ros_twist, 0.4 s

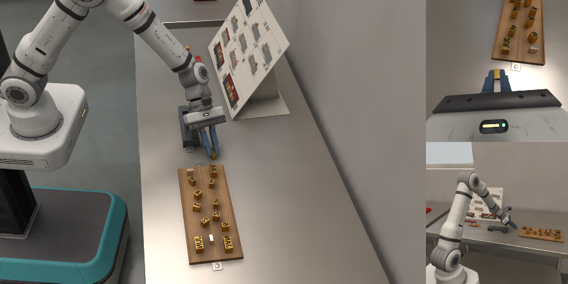R 630 -130 20, 30 -64 -71, -90 -43 0, 12. Base. Camera 663 -1051 955, -3 72 -70, 100 6 3

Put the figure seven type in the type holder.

twist: {linear: {x: 0.006, y: 0.003, z: 0.021}, angular: {x: 0.08, y: -0.06, z: -0.02}}
gripper: {position: 0.000}
cmd_vel: {linear: {x: 0.000, y: 0.000}, angular: {z: 0.000}}
